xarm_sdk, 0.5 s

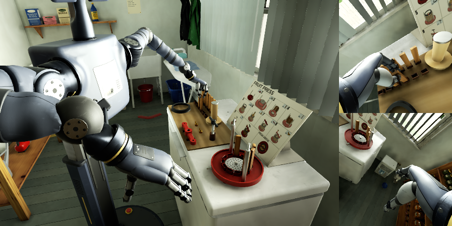R 430 -311 326, 0 0 -100, 87 50 0, 96, tips 15 -12 123, 21 106 124, 4 106 125, -13 107 122, -28 104 102. L 306 675 123, 9 -14 -99, -85 -53 0, 5, tips 15 -37 124, 24 -57 125, 6 -57 125, -9 -41 60, -21 -40 54. Base. Camera 579 -576 667, -33 82 -46, 93 35 -5
right.set_servo_cartesian([430.3, -310.5, 325.6, -179.7, -0.1, 119.7])
right.set_gripper_position(850)
right.move_thumb(14.9, -12.0, 123.1)
right.move_index(21.1, 105.6, 124.2)
right.move_middle(3.9, 106.3, 125.3)
right.move_ring(-12.5, 106.7, 121.6)
right.move_little(-28.2, 104.4, 102.2)
left.set_servo_cartesian([306.3, 674.5, 122.9, -179.9, -9.8, -58.2])
left.set_gripper_position(45)
left.move_thumb(15.1, -36.8, 124.3)
left.move_index(24.0, -56.7, 125.4)
left.move_middle(5.9, -57.0, 125.4)
left.move_ring(-9.4, -40.6, 59.9)
left.move_little(-20.6, -39.9, 54.0)
base.move(0.0, 0.0, 0.0)

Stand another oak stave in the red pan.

right.set_servo_cartesian([430.1, -310.8, 325.6, -179.8, -0.1, 119.7])
left.set_servo_cartesian([328.3, 625.8, 172.8, -180.0, -9.9, -57.6])
left.set_gripper_position(0)
left.move_thumb(17.1, -52.8, 118.3)
left.move_index(22.7, -48.9, 122.7)
left.move_middle(5.5, -49.3, 122.1)
left.move_ring(-10.4, -41.7, 56.9)
left.move_little(-21.2, -40.9, 51.4)
base.move(0.1, 0.0, 0.0)
